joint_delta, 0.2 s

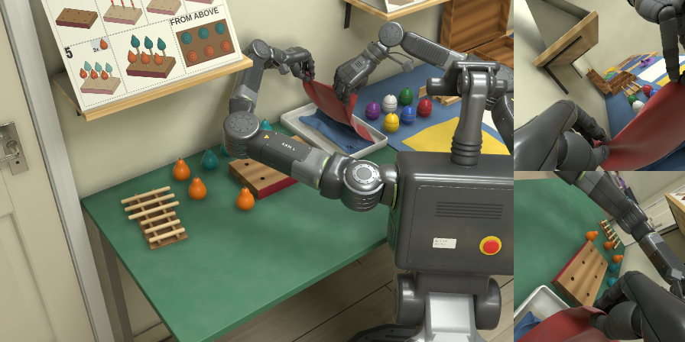R joints 127 -13 -81 52 129 -73 -67, 479 245 191, 23 18 -96, -63 78 0, 0, tips 16 42 125, 21 53 126, 4 49 127, -12 47 121, -28 48 110. L joints -56 112 87 74 143 -60 -53, 618 354 182, 27 -40 -87, -55 68 -48, 0, tips 15 -40 123, 22 -53 126, 4 -51 125, -13 -47 122, -27 -49 109. Torso joints 110. Base. Camera -990 395 1083, 78 6 -62, 7 -100 0

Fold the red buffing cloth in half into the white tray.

R514492482502521516502501t502522491i499486495m501492496r500500500l500501500 L514487486502508490492500t502483493i498513495m500504498r500499500l500500500
